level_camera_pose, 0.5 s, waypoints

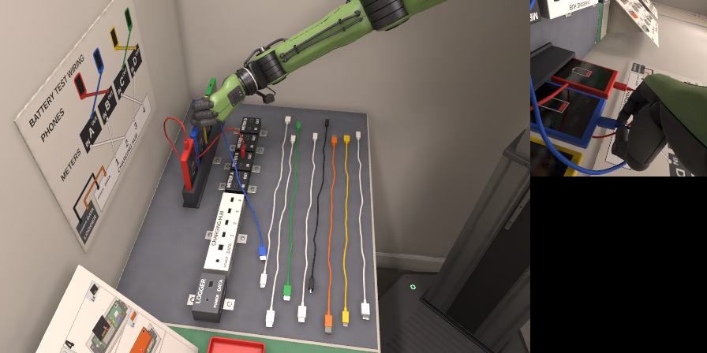R -174 641 799, -93 36 10, -12 -5 -99, 0, tips 15 39 104, 19 52 107, 6 45 63, -10 43 56. Base. Camera 824, 0 73 69, 100 0 0
R456660450407536510488495401000t500500500i500500500m500500500r500500500 B500500500

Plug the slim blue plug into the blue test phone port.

R456660450408537509488495401007t502491503i498511500m500498508r500498508
